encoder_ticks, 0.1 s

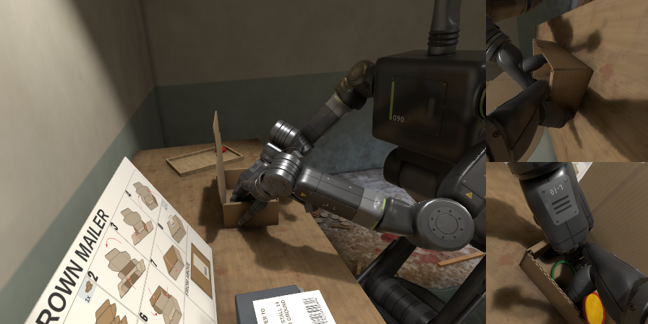R joints 35 28 -36 116 17 -94 46, 485 -160 818, 0 1 -100, 100 -7 0, 68, tips 14 0 125, 20 84 125, 4 83 125, -13 77 121, -28 81 109. L joints 54 4 -48 75 62 -66 -90, 555 -107 829, 58 -24 -78, 50 86 10, 3, tips 20 -43 123, 22 -61 124, 5 -59 125, -12 -57 121, -27 -60 109. Torso joints 249. Base. Camera 809 522 1277, -36 -85 -39, -91 42 -6
2445,2372,1635,3369,2237,977,2570,68,14,0,125,20,84,125,4,83,125,-13,77,121,-28,81,109,2667,2092,1505,2903,2755,1293,1029,3,20,-43,123,22,-61,124,5,-59,125,-12,-57,121,-27,-60,109,249,0,0,2048

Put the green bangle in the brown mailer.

2445,2372,1633,3369,2240,976,2568,76,13,-5,125,21,87,125,4,86,125,-13,79,121,-28,83,109,2667,2090,1505,2898,2754,1295,1029,0,22,-68,110,20,-41,115,5,-54,122,-11,-54,120,-27,-60,109,249,0,0,2048
